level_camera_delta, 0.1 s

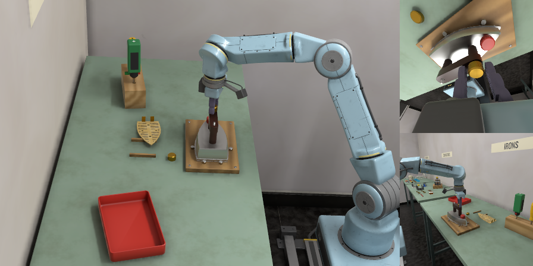R 100 1024 1640, 1 100 0, 28 -1 96, 31. Base. Camera 1165, 3 56 83, 100 -6 0

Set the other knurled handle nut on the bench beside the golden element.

R495500504501553501500
